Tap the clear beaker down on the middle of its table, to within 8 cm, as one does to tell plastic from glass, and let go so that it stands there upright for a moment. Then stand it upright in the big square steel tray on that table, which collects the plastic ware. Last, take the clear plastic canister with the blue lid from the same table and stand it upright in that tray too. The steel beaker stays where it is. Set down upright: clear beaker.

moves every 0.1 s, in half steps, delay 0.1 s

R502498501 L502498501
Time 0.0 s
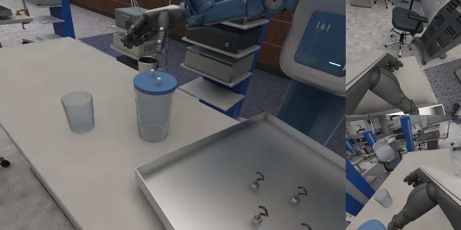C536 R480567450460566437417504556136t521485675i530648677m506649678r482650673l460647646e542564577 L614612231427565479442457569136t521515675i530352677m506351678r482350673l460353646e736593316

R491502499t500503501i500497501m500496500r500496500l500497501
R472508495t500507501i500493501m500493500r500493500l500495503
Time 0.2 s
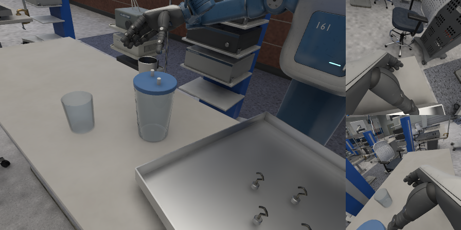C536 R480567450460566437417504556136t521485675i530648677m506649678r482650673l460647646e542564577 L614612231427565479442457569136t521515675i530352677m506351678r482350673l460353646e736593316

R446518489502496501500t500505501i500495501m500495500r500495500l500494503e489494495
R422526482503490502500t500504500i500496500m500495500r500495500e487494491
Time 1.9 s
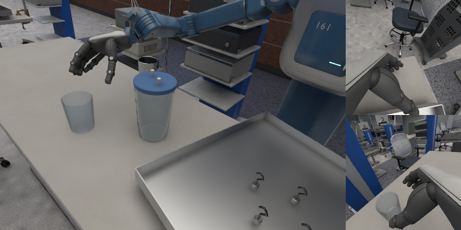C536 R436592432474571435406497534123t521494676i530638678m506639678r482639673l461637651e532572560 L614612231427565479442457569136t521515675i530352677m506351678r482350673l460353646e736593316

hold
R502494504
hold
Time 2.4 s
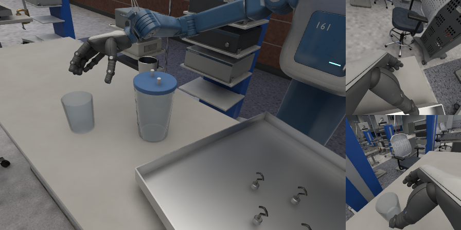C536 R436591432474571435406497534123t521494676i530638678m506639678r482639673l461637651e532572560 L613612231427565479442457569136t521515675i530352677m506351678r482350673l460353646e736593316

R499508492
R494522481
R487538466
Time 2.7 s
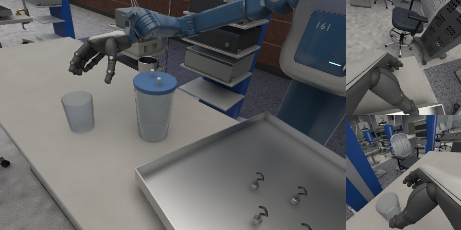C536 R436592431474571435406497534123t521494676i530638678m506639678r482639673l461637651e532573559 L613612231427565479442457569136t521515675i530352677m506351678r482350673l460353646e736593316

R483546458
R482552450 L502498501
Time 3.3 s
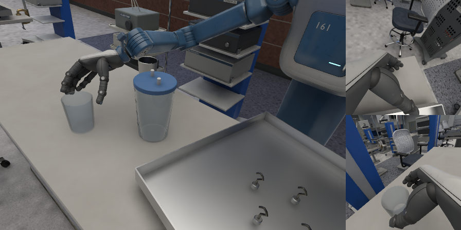C536 R430607418474572435406497534118t521496677i530636678m506637678r482637673l462631654e530585544 L613612231427565479442457569136t521515675i530352677m506351678r482350673l460353646e736593316

R493518483t500505500i500494500m500495500r500495500l499495501
R499508492t500505500i500494500m500495500r500495500
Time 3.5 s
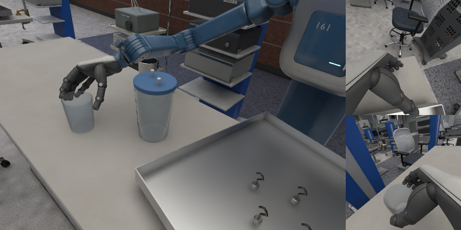C536 R429611415474572435406497534111t521500677i530632678m506634678r482634673l462628655e530588540 L614612231427565479442457569136t521515675i530352677m506351678r482350673l460353646e736593316

Rt500505500i500494500m500495500r500495500l500495500
Rt500505500i500494500m500495500r500495500l500496500
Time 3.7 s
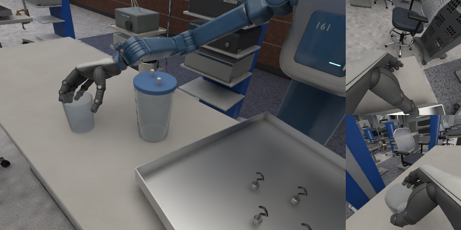C536 R428612413474572435406497534104t521503677i530628678m506630678r482630673l461624655e530589539 L614612231427565479442457569136t521515675i530352677m506351678r482350673l460353646e736593316

Rt500505500i500494500m500495500r500495500l500496500
Rt500501500i500499500m500495500r500495500l500496500
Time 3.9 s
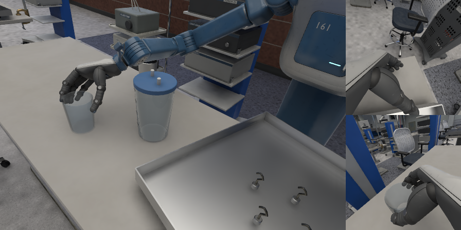C536 R429612414474571435406497534099t521506677i530625678m506627678r482627673l461621655e530589539 L614612231427565479442457569136t521515675i530352677m506351678r482350673l460353646e736593316

Rm500495500r500495500l500496500
Rm500495500r500495500l500496500
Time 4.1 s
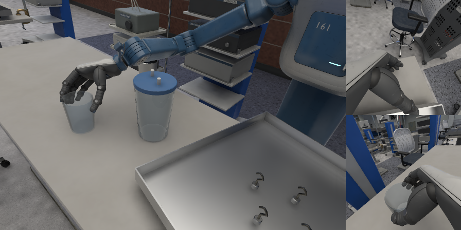C536 R429612414474571435406497534096t521507676i530624678m506624678r483624673l461618655e530589539 L614612231427565479442457569136t521515675i530352677m506351678r482350673l460353646e736593316

Rm500495500r500495500l500497500
Rt500504500i500498500m499500500l500505500
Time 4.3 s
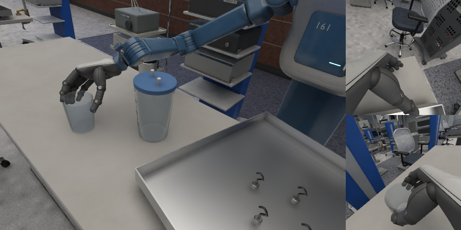C536 R429612414474571435406497534096t521506676i530624678m506621678r483620673l461615655e530589539 L614612231427565479442457569136t521515675i530352677m506351678r482350673l460353646e736593316

Rt500510500i500495500m500499499
Rt500516500i500492500m500498499
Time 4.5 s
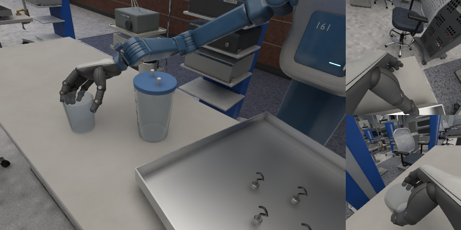C536 R429612414474571435406497534095t521506676i530624678m506620678r483618673l461616655e530589539 L614612231427565479442457569136t521515675i530352677m506351678r482350673l460353646e736593316

Rt501517500i500491500m500496499
R502494501t501517500i500489500m500494500r500499500l500499500
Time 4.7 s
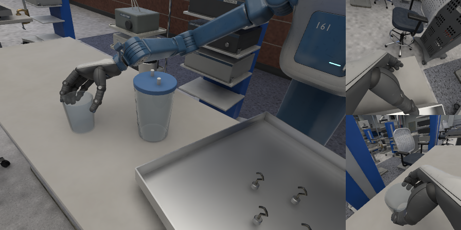C536 R429612414474571435406497534093t521508676i530624678m506621677r483618673l461621655e530589539 L614612231427565479442457569136t521515675i530352677m506351678r482350673l460353646e736593316

R503482502m500493500r500498500l500498500
R507464505
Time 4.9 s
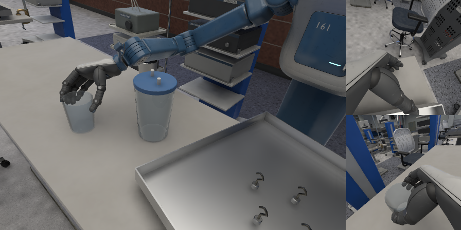C536 R429612414474571435406497534092t521509676i530624678m505621678r483618673l461620655e530589539 L614612231427565479442457569136t521515675i530352677m506351678r482350673l460353646e736593316

R518444513500496500500
R533434523500490500500e491460540
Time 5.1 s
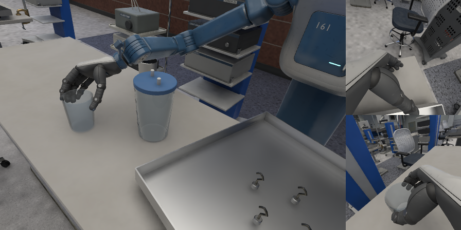C536 R429609414474571435406497534092t521509676i530623678m505621678r483616673l461619655e530588539 L613612231427565479442457569136t521515675i530352677m506351678r482350673l460353646e736593316

R554440538500482500500e499446570
R571460548500478500500e511438591
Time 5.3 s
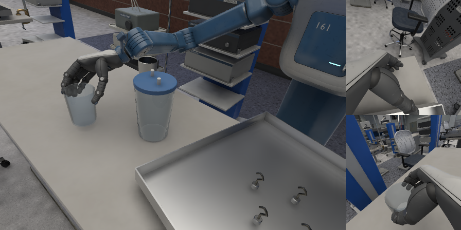C536 R432602415475571434405496532092t521509676i530623678m505621678r483616673l461619655e529584543 L613612231427565479442457569136t521515675i530352677m506351678r482350673l460353646e736593316

R578486553500478500500e524438598
R579508551500478500500
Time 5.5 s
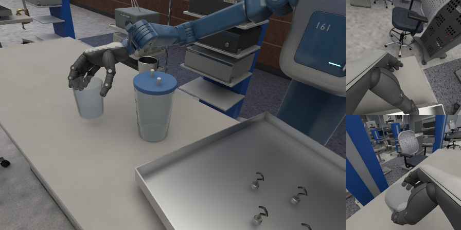C536 R439598420480571433403496525092t521508676i530623678m506621678r483616673l461619655e531578553 L613612231427565479442457569136t521515675i530352677m506351678r482350673l460353646e736593316

R571532545500478497500
R559548537500482497500
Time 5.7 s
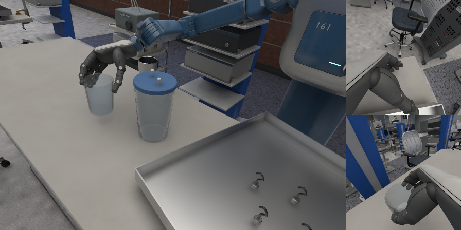C536 R449599426485571431401495516092t521508676i530623678m506621678r483616673l461619655e536569567 L614612231427565479442457569136t521515675i530352677m506351678r482350673l460353646e736593316

R542558527500488497500
R527558517
